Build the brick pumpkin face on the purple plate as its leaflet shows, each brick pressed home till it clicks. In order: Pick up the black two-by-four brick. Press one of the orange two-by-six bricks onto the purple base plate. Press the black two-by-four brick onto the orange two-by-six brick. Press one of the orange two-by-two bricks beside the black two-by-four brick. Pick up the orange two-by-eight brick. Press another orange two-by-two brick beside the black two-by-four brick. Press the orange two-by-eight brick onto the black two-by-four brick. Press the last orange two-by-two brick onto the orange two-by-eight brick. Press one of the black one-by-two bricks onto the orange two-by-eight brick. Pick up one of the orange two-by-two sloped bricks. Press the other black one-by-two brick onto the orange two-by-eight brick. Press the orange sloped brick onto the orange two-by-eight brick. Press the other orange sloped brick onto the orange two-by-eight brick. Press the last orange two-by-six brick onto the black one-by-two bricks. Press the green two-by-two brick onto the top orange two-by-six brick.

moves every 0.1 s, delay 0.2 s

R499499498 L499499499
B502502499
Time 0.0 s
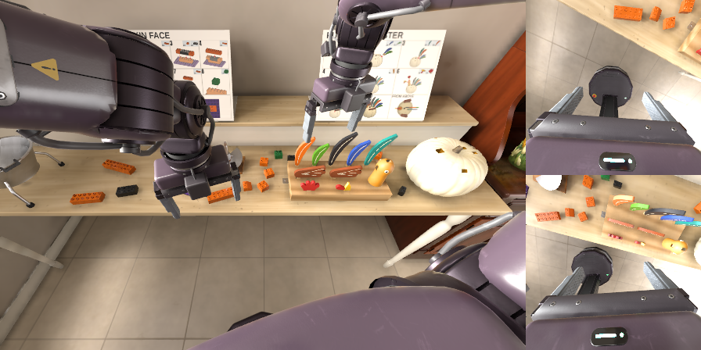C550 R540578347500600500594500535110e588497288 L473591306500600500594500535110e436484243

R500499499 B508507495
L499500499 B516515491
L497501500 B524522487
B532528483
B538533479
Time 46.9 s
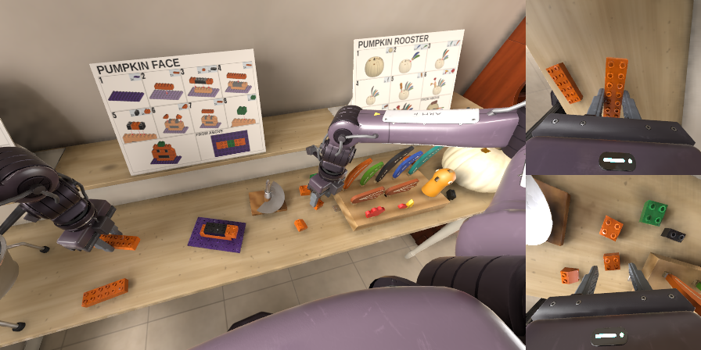C550 R548644345500600500581500559056e604545308 L400638305500600500507500600031e379536241

hold
R499499499 L499500499
R498499499 L498500498
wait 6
R500507499
R500515499
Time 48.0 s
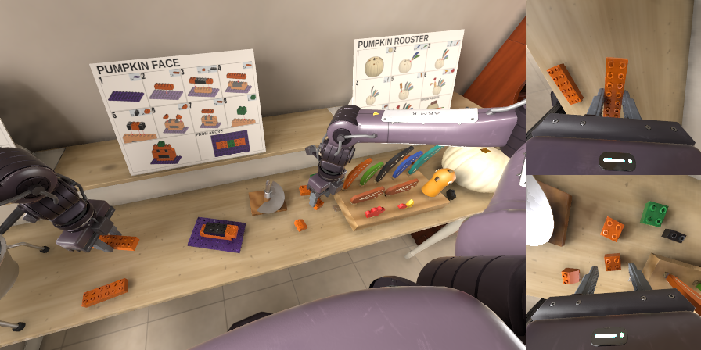C550 R547644345500600500581500559056e604545308 L399638305500600500507500600031e379536241

R500517499e496510505
R500513500
R500507499
R500502499 L500499499
hold
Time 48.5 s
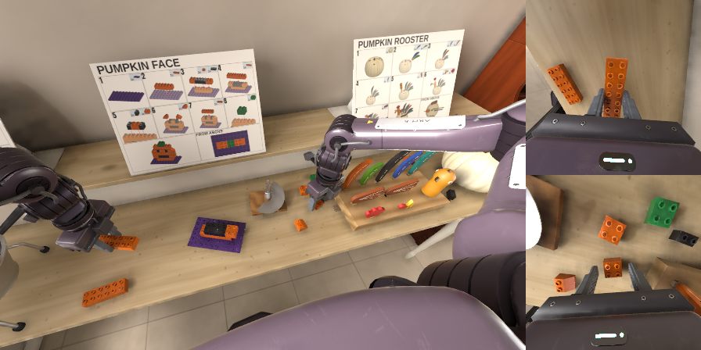C550 R547651345500600500581500559056e603548309 L399638305500600500507500600031e379536241

R500499499500500500460
R500499499500500500460
R500499499501500500460
hold
R500499499500500500460
R500499499500500500469
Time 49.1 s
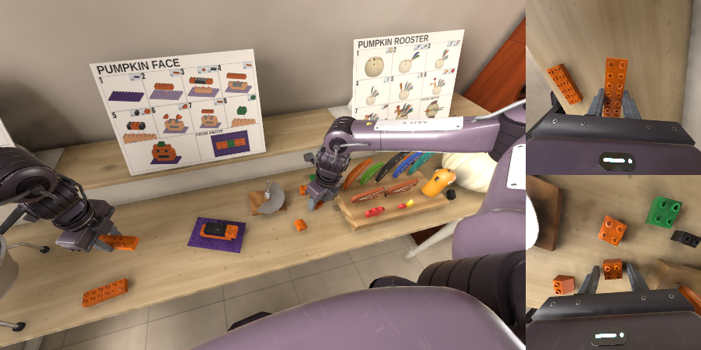C550 R547652345500600500581500559036e603548309 L399638305500600500507500600031e379536241

R500498499
R500493499
R500486499500499500500
R500473499500497500500
R500461499500495500500
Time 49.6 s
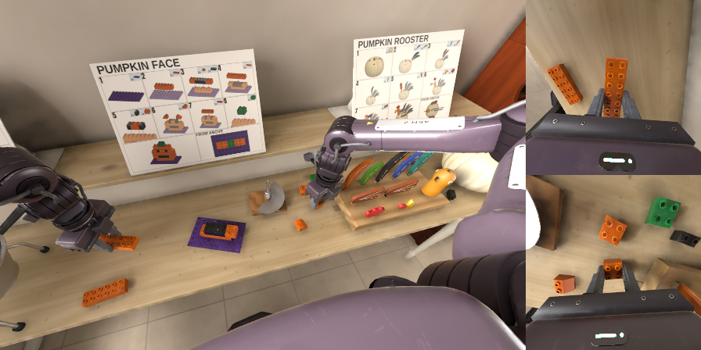C550 R547650345500600500580500559031e604548309 L399638305500600500507500600031e379536241

R500453499500493500500
R500449499499492500500e501486496
R499449498499492499500e498480498
R497450498500492499500e495472498
R487454496500492500500e488466501
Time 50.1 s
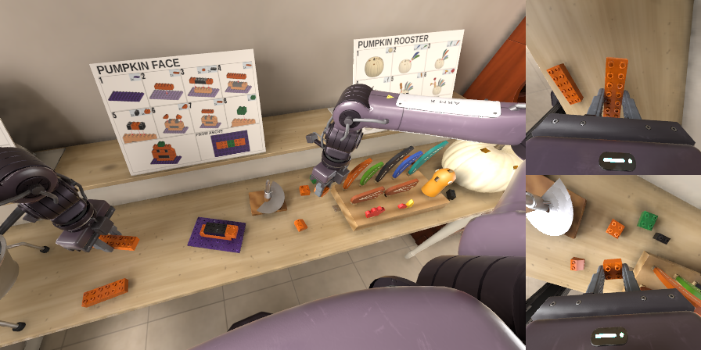C550 R547626345500600500573500568031e607541304 L399638305500600500507500600031e379536241

R475460493499492500500e480464506
R463475490499492499500e471467513
R454491488500493500500e467475517
R450503487500492500500e464483520
R450508486500492501500
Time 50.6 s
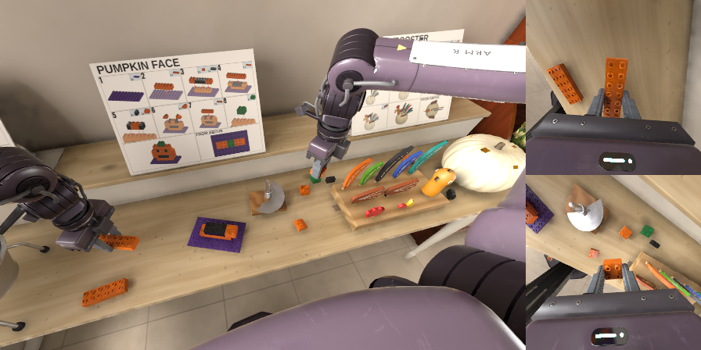C550 R534607342501600500562499579030e595524308 L399638305500600500507500600031e379536241

R450509487500492501500
R450509487500492501500
R450509487500492501500e453496516
R450509487500492501500e452497513
R451508487500492501500e452500510
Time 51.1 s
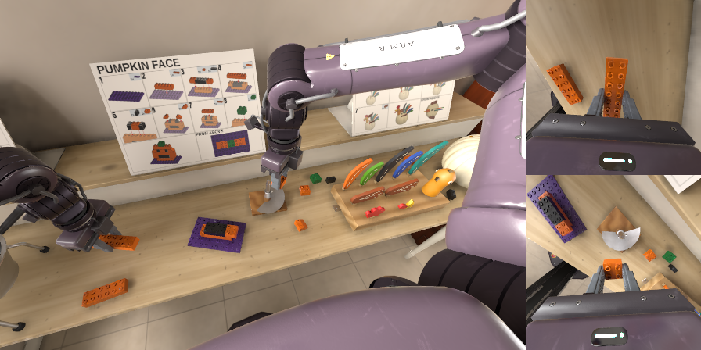C550 R506611334501600500549500587030e572520318 L400638305500600500507500600031e379536241

R452509487500492501500
R451509487500492501500
R451509487500492500500
R451509487501492500500e449506497
R452510487501492501500e451507493
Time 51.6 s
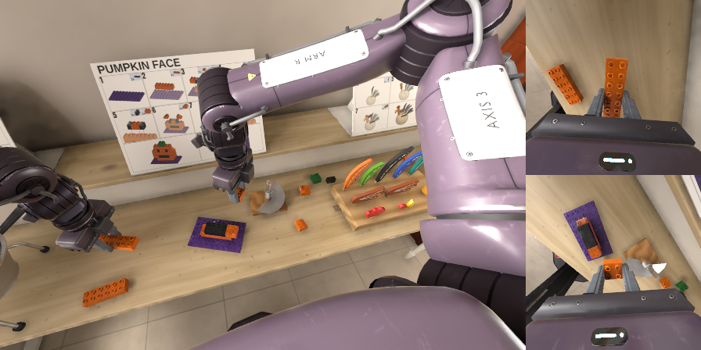C550 R479616327501600500535500594030e545521322 L400638305500600500507500600031e379536241

R456516487500492501500
R462525488500492501500
R475535491500492501500
R489541494500493501500
R499536497500495501500
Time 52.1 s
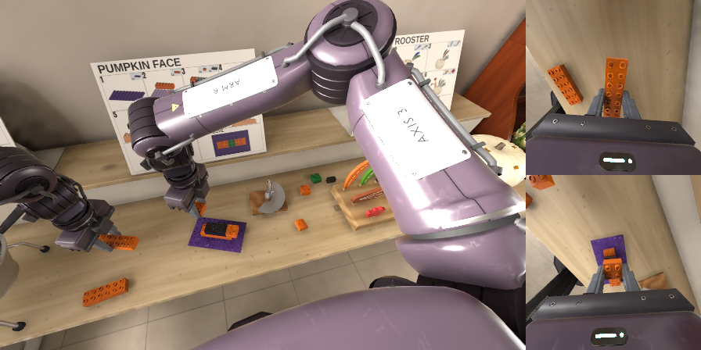C550 R454627321501600500520500598030e522529318 L400638305500600500507500600031e380536241

R505526498
R505516499501499500500
R504509499
R502504499
hold
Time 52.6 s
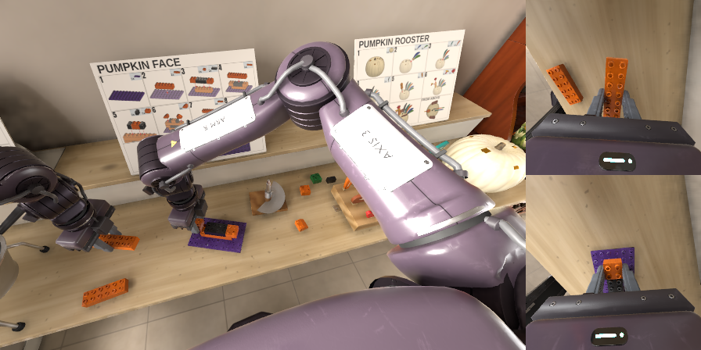C550 R454642319501600500513500599030e519537319 L400638305500600500507500600031e379536241

hold
hold
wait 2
R503498500
hold
hold
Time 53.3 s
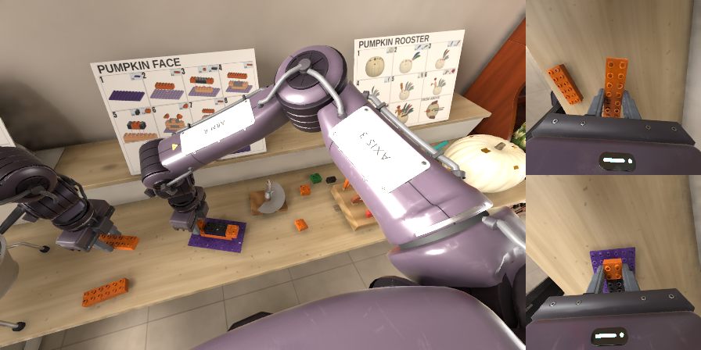C550 R454643320501600500513500599030e520537319 L400638305500600500507500600031e380536241

hold
hold
R501500499
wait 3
R503499499
R505500498
R505501498
R504501498
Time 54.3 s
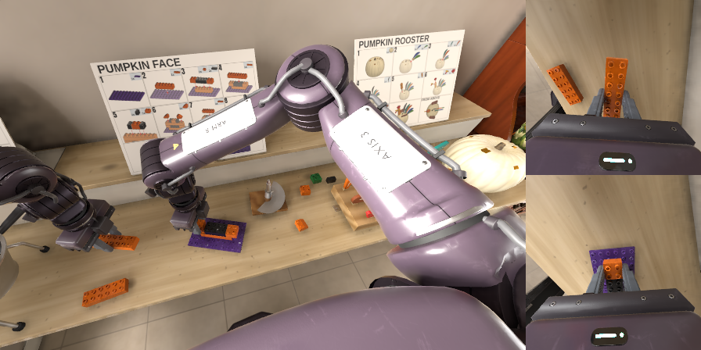C550 R455643319501600500513500599030e520537320 L400638305500600500507500600031e380536241

R503501499
R502502500
R501503500
R501503499
R501504499
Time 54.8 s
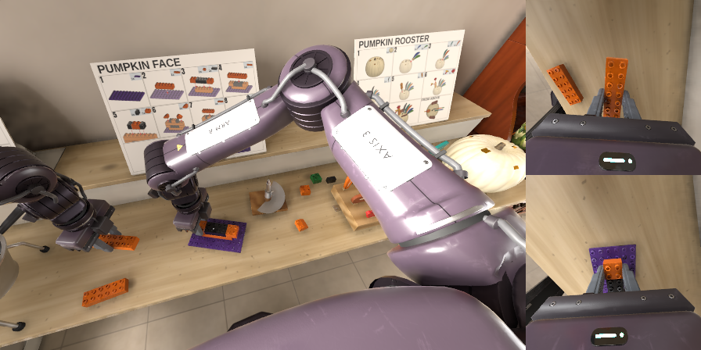C550 R456644319501600500513500599030e521538320 L400638305500600500507500600031e380536241

R501506499
R501505499
R501505499
hold
R501506499
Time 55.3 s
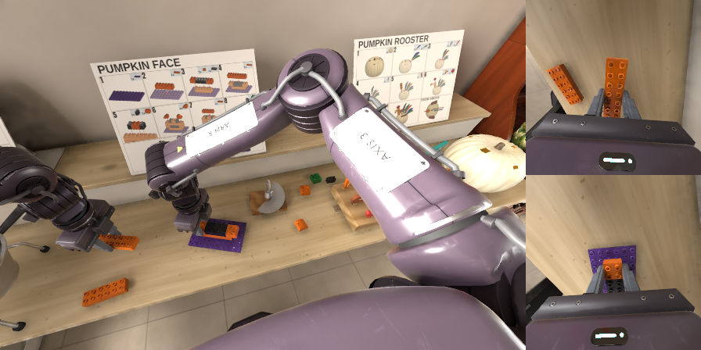C550 R455645320501600500513500599030e520539320 L400638305500600500507500600031e379536241

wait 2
R501503499
R501501499500500501526
R501500499
R501500499500500500500
hold
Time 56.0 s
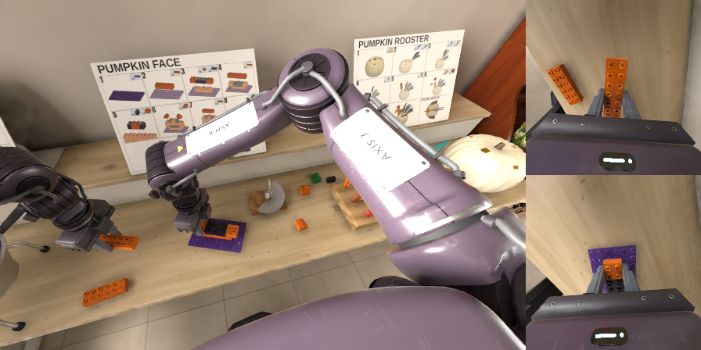C550 R455645319500600500513500599030e521539320 L400638305500600500507500600031e380536241

hold
hold
R502498499
R502493499
R501486500
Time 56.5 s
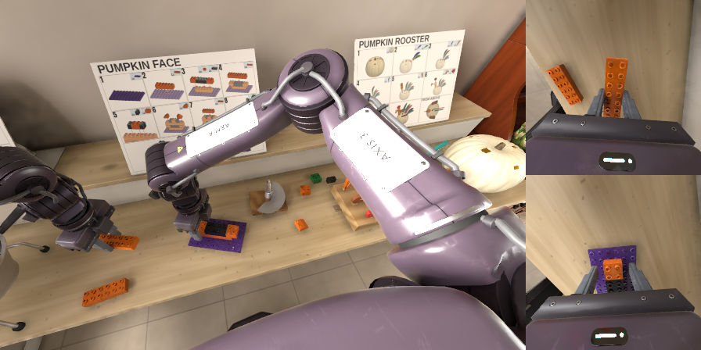C550 R456645319501600500513500599056e521539320 L400638305500600500507500600031e380536241

R501473500500499500500
R502461499500498500500e507477497
R506454501500498500500e511472496
R512453504500498500500e516472496 L502498499
R523459509500497500500 L504495500
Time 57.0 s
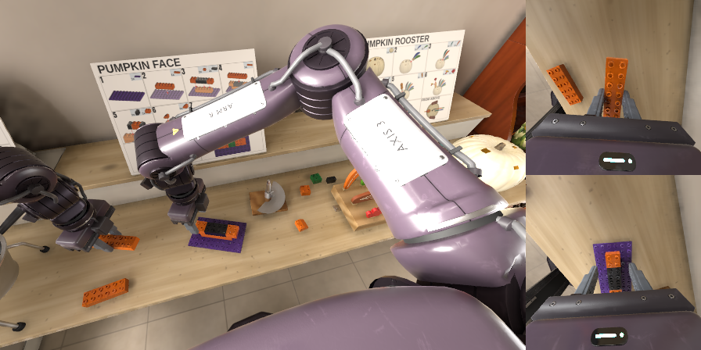C550 R457629320500600501511499599056e525529319 L400638305500600500507500600031e380536241

R535469515500497500500 L509492501
R543483519499497500500 L522493503
R548493521499497500500e540493504 L535497506500501500500
R549498522500497500500 L544499508
R548499522500497500500 L548499508500502500500
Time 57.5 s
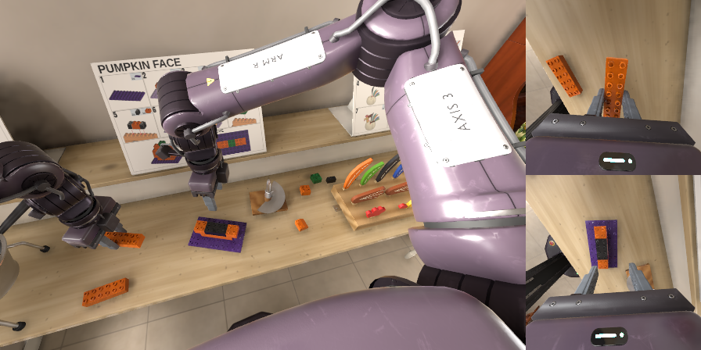C550 R475615328500600500505500600056e546519321 L409636306500600500508500600031e381534245

R548500521500497499500 L549499508
R548500521500498499500e535499496 L549499508501501500500
R548500521500498500500e535499494 L550499508501501500500
R548499521500497500500e534501492 L550499509500502500500
R548499521501497500500e531504492 L549499509
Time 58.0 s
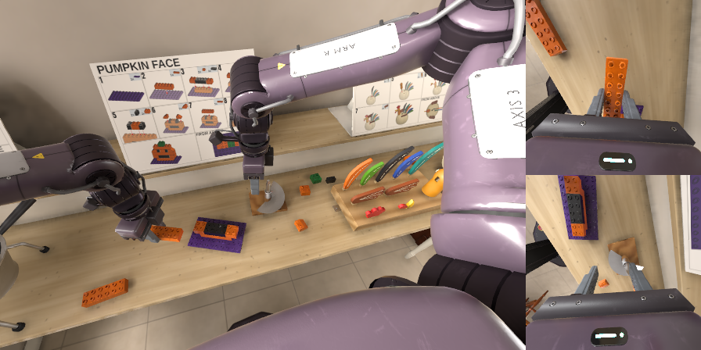C550 R501615341500600500500500600056e568519319 L435636311500600500510500599031e391534260

R547499521501497499500e529504491 L549499508500501499500
R547501521500497499500e526504491 L547499507
R546504520500497500500 L542500506500501500500
R542514518500498500500e522518497 L531502505501501500500
R536526516500498499500e517527503 L520505503
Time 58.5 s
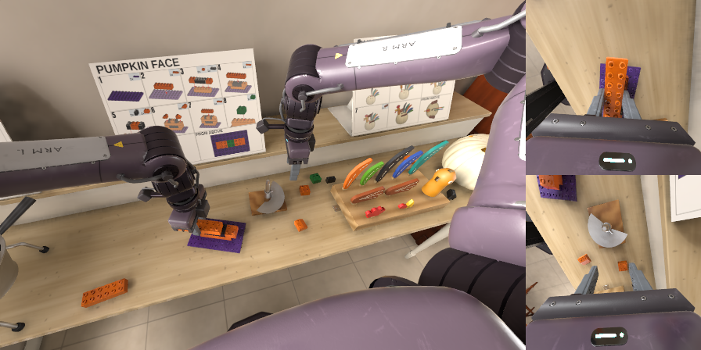C550 R527616353500600500494500600056e585521313 L461635316500600500513500599031e407536275

R523538510501497499500e510530507 L509506501
R511544505501497500500e503531509 L501506500
R503542501501498500500e498530510
R501535499e497525508
R499524498500499500500e496515506
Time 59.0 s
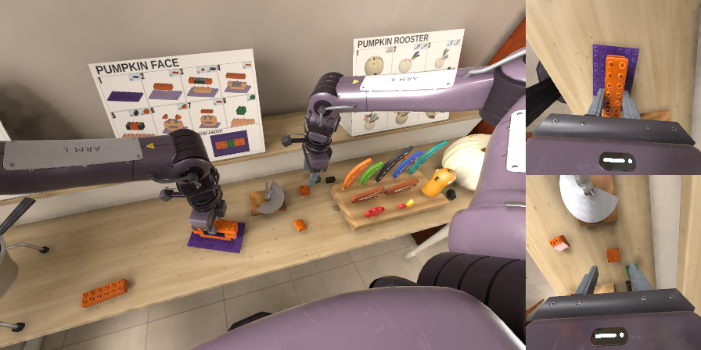C550 R538636359500600500490500599056e591537315 L466638317500600500513500599031e411538278

R500515498e495510505
R499506499
hold
hold
hold
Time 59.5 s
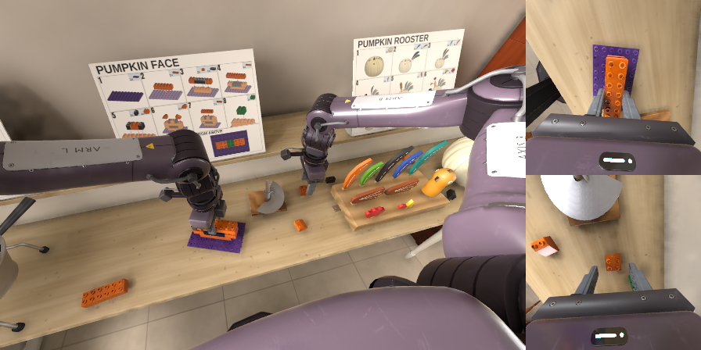C550 R538644359500600500489500599056e591542317 L466638317500600501513499599031e411538278

hold
hold
R498499498
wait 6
L499500498500501500500
L499501498500502500500
L500501499500501500500
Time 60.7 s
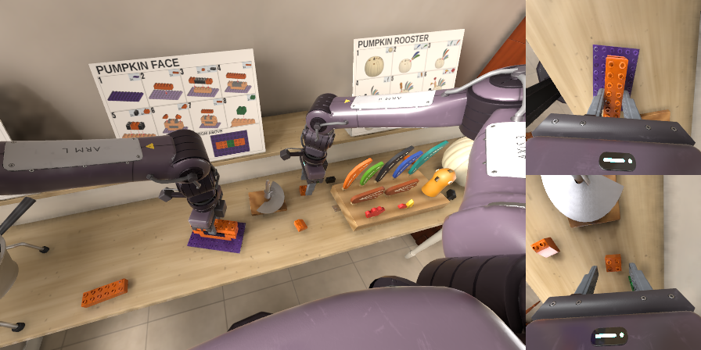C550 R538644358500600500489500599056e590542317 L466638317500600501513499599031e411538278

L500500499500499500500
L499501498
L499502498
L500502499
L500502499
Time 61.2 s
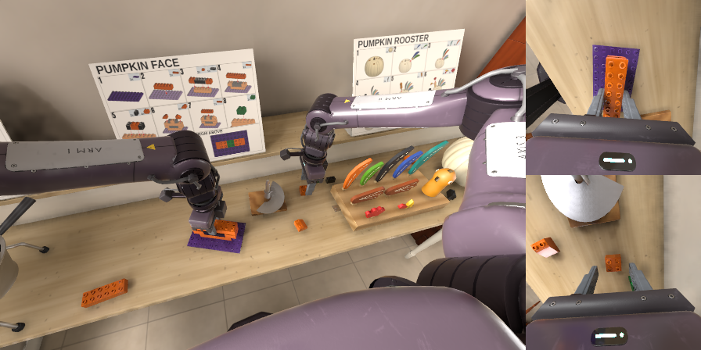C550 R538644358500600500489500599056e590542317 L466639317500600500514500599031e411538278

R499499499 L500503499
L499504499
hold
hold
hold
L499509499
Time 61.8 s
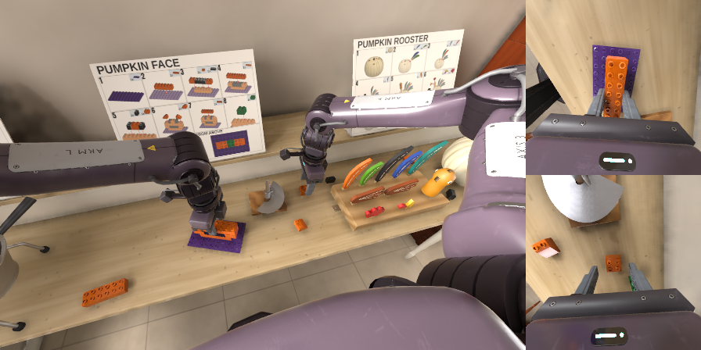C550 R538644359500600500489500599056e590542318 L466640318500600500514500599031e411539279

L499513499
L499517499
L499519499
L499520499
hold
hold
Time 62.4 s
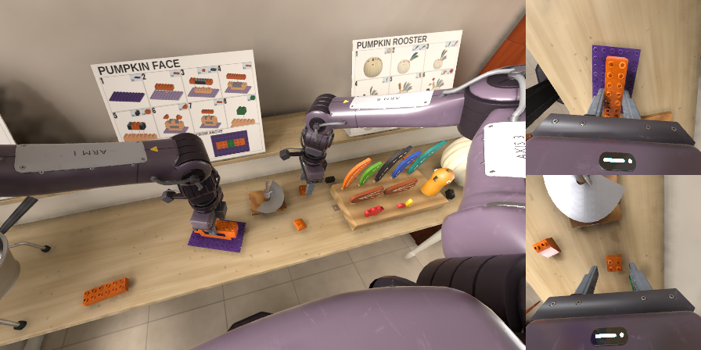C550 R538644360500600500489500599056e590542319 L466641319500600501514499599031e411540281

hold
hold
L499518499
L499519499
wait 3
R499507500 L499513499
R499515500 L499508499
R499516499e500513502 L499504499
R499512499 L500501499
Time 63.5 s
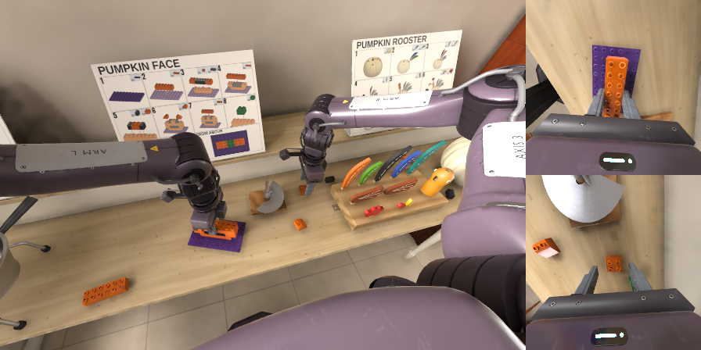C550 R538646359500600500489500599056e589543320 L466641318500600500514500599031e411539280

R500507499
R499501498501500500500 L499500498
hold
R500499499500500500460 L499500498500500500525
R500499499500500500460
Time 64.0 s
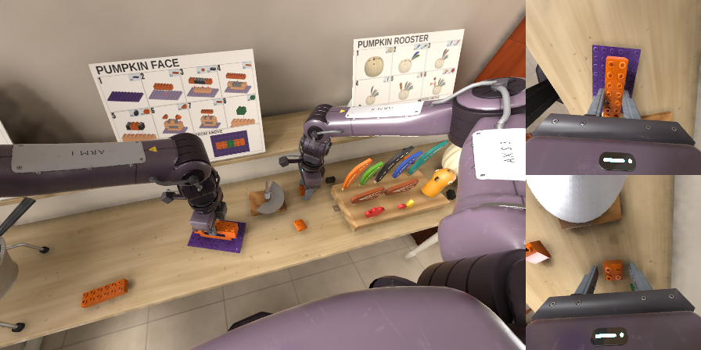C550 R538651358500600500489500599056e590547318 L466641317500600500514500599031e411539279

R500500499500500500460
R500499499500500500460
R500499499500500500461
hold
hold
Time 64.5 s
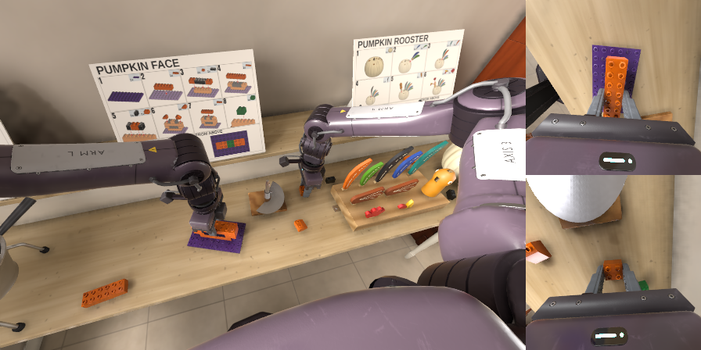C550 R538651358500600500489500599031e590547318 L466641317500600500514500599031e411539279

R499500498
L500500499
hold
R500498499 L500499499
R500493499 L500494499
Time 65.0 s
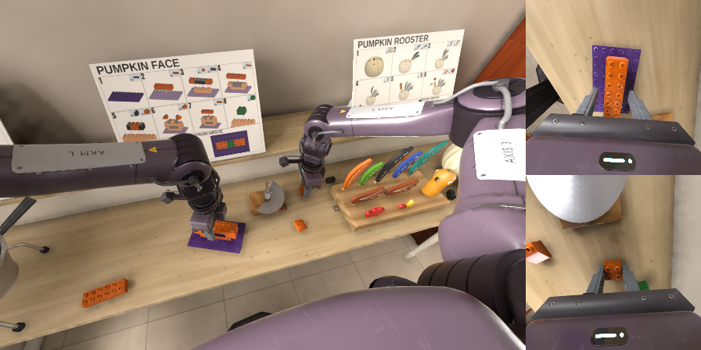C550 R538651358500600500489500599030e590547318 L466641317500600500514500599056e411539279

R499484499 L499487498
R499470499501501500500 L494476496
R499458498500503500500 L486470493
R499451497500503499500 L473477489e479484481
R497448497500503499500e499479496 L460489484
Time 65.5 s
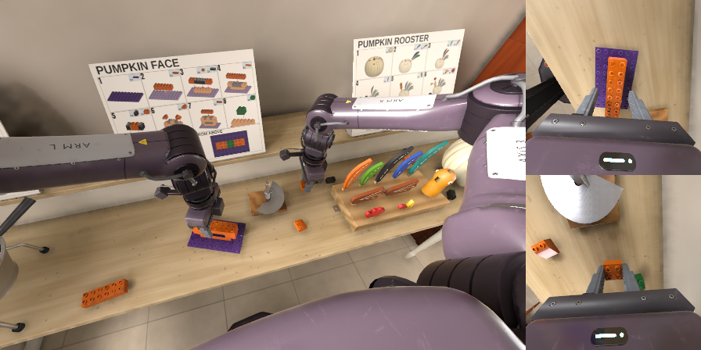C550 R538639358500600500491500600030e593543316 L463632316500600501514499599056e407534275

R489449493499503500500e494472497 L453499482
R479454488499503500500e486467499 L452504482
R467468481500503499500e480472503 L453506482
R459481475500504500500e473477506 L453506482
R454492473500503500500e470483509 L453505483
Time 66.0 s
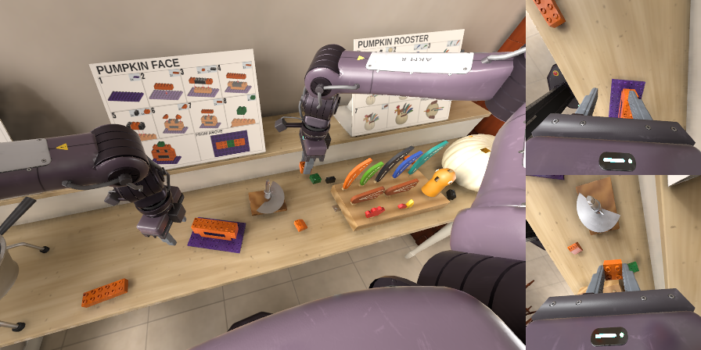C550 R529614353500600500497500600030e589528314 L439630307500600500514499599056e390531259

R453498473500503500500e467491512 L455505483
R453500472499503500500e465496513 L461504485
R453500472499503501500e463495511 L469503488
R453500473500503501500e459489506 L479502491
R454500473500503501500e457490504 L487501494
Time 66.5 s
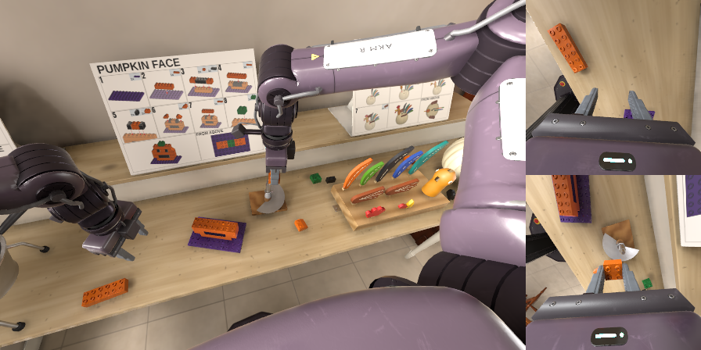C550 R501613337501600500504500600030e572522319 L416633299501600500514500599056e380534242

R454499473500503501500e457496504 L494500496
R454500473500504501500e456501504
R455507473500503500500e454505502 L501500500
R458514475500503500500e455510501
R467527481500503501500e462518503
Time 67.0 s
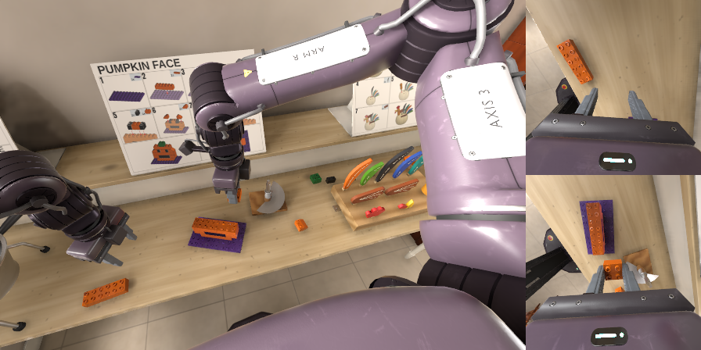C550 R477614324501600500509500600030e547520321 L413634298500600500514500599056e379534239

R478536487500503501500e471523504
R490535493500502501500
R498527497
R501518499e497516505
R502510499
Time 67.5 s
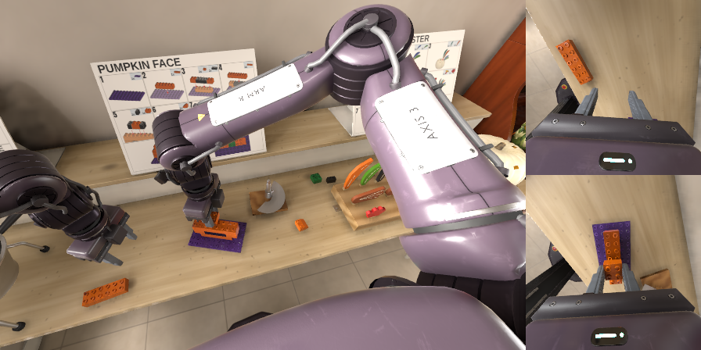C550 R466630317500600500514500599030e534529322 L414633298500600500514500599056e379534239

hold
R501500499
L501499499
hold
hold
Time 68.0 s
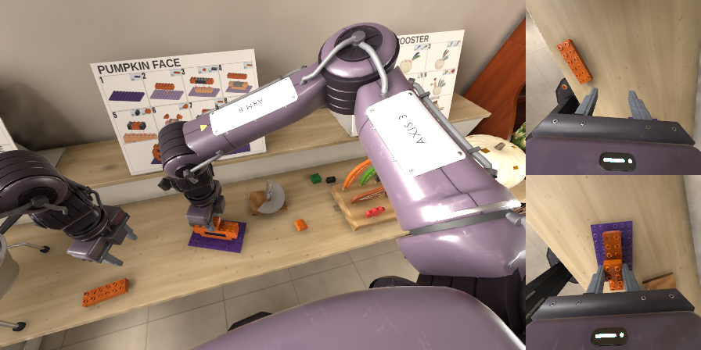C550 R466633317500600500513500599030e534532323 L414634298500600500514500599056e379534239

hold
R502500500
R503500501 L502499500
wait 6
R501500499
R501501499
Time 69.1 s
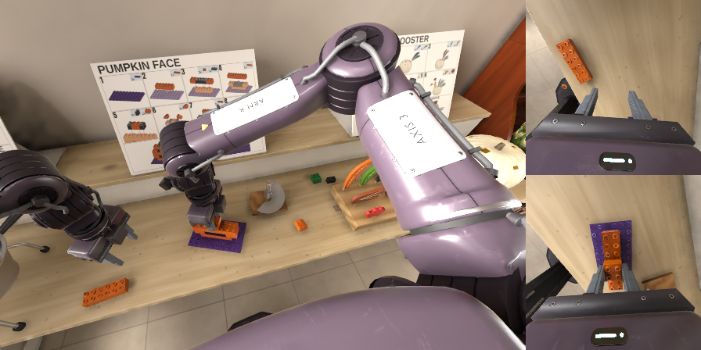C550 R467633318500600500514500599030e534532324 L414634298500600500514500599056e379534239

R501502500
R501502500
R501503499
R501503499
R501504499
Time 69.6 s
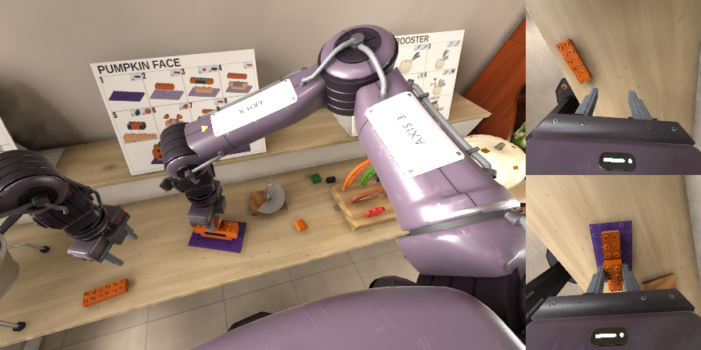C550 R467634318500600500513500599030e534533324 L414634298500600500514500599056e379534239

R501507500
R501509500 L501499500
R501508499
hold
R502508499
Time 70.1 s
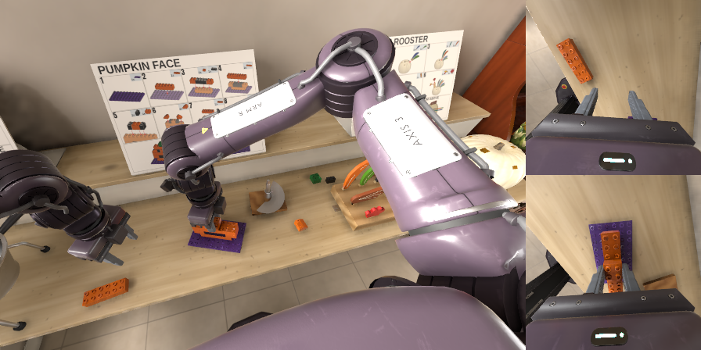C550 R466635318500600500513500599030e533534324 L414633298500600500514500599056e379534240

hold
hold
R502504499
R502501499500501500526
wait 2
R502500499
hold
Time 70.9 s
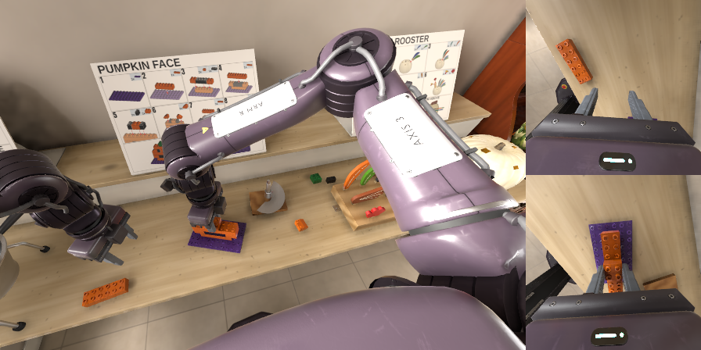C550 R467635318500600500514500599033e534534324 L414633298500600500514500599056e379534239

hold
R501499499
R501494499
R501486500500499500500
R502474500500495500500
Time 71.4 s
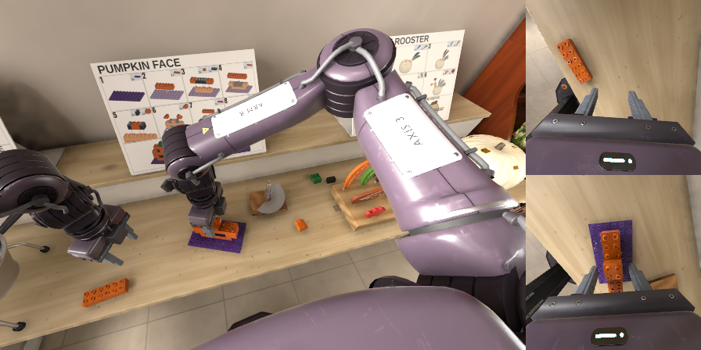C550 R467635318500600500514500599056e534533324 L414633298500600500514500599056e379534239

R505465501500490500500
R512462505500486500500e515474494
R520464510500484500485
R529473515500483500500
R536484518500482500500
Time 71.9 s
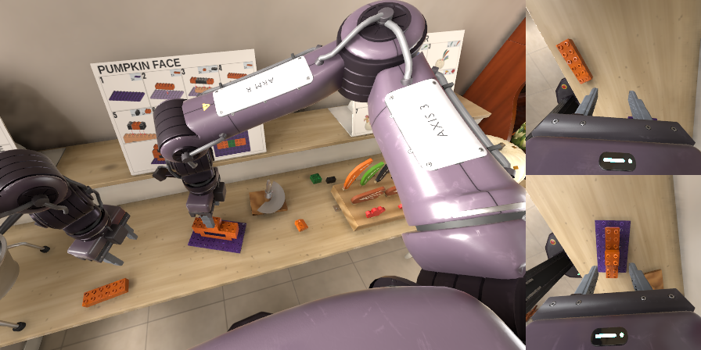C550 R471617320500600500494500600056e542522322 L414634298500600500514500599056e379534240

R540492520500482500500
R541497521500483500500e533494496
R541499522500483499500
R540499521500483499500
R540500521500482500500
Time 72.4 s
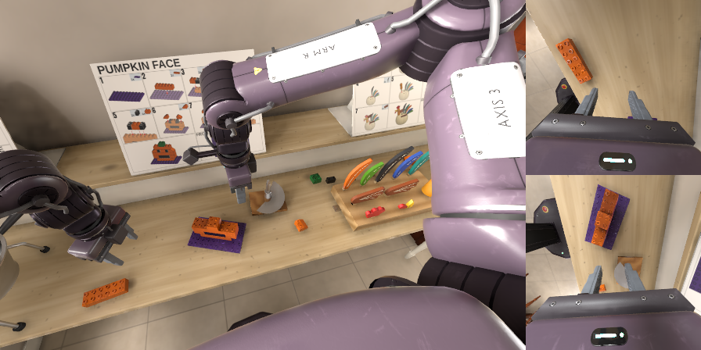C550 R490613331500600500464500593041e561518319 L414633298500600500514500599056e379534239

R541500521501482500500
R541500521501482500500e526499491
R541499521500482500500e524498490
R540499521500483500500e522501491
R540499521500483500500e520504492
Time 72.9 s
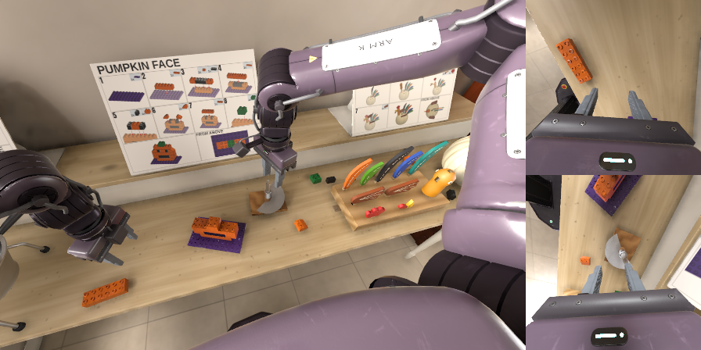C550 R514613344500600500432500573041e579517315 L414633298500600500514500599056e379534239

R540499521500482499500e521510494
R540499521501482499500e519511495
R541500521501482500500e516506494
R540499521500482500500
R539499521500482499500e511507496
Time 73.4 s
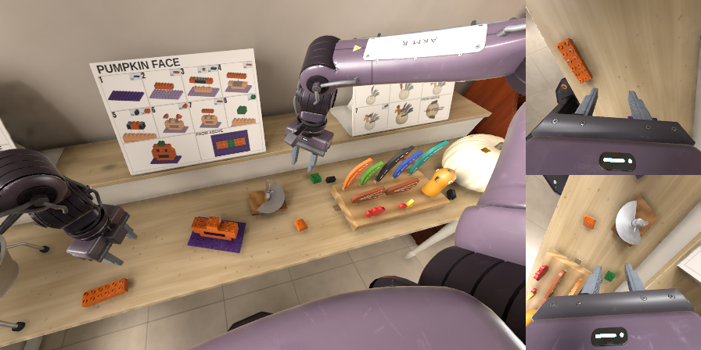C550 R534612355500600500413500550041e591521310 L414633298500600500514500599056e379534239

R540501520501483499500e510511498
R539506520501483500500e508511499
R536512519500482500500e506514502
R530524515500482499500e504520506
R522534511500482499500e503525508
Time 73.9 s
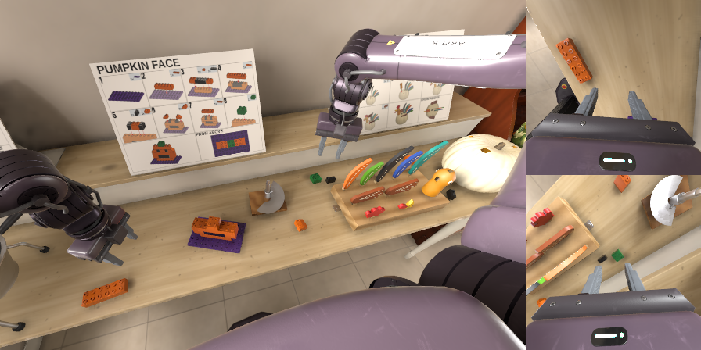C550 R556614368500600500402500518041e597527308 L414633298500600500514500599056e379534239

R512540506501482500500e501527509
R505541501501483500500e499524508
R501537499501486500500e498522507
R499531499501490500500e498520506
R500522499500495500500e496514506
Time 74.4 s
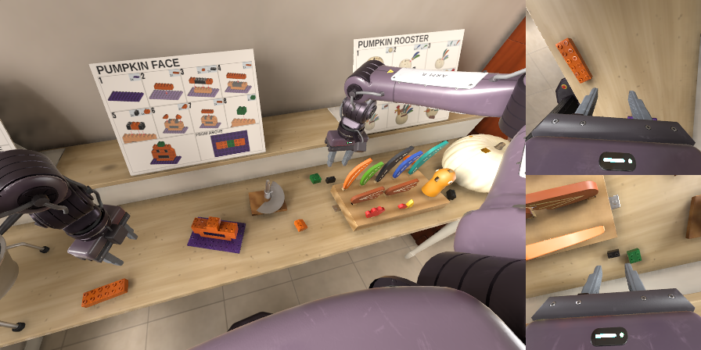C550 R564635372500600500401500485041e598540311 L413633298500600500514500599056e379534239

R500514499e497510504
R499506499e497505503
R499501498501500500500
hold
hold
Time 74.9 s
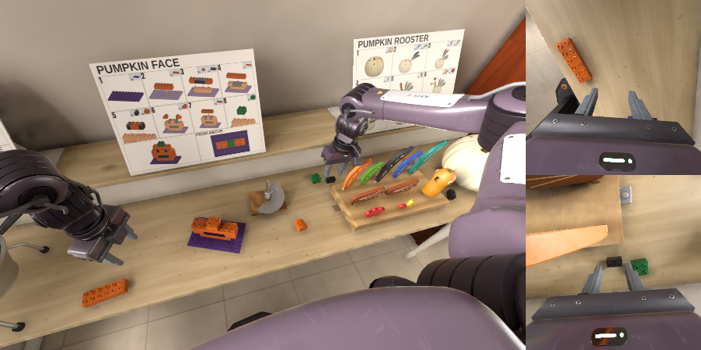C550 R564644372500600500402500478041e598545313 L413633298500600500514500599056e379534239

R500499499
hold
R499499499
hold
hold
hold
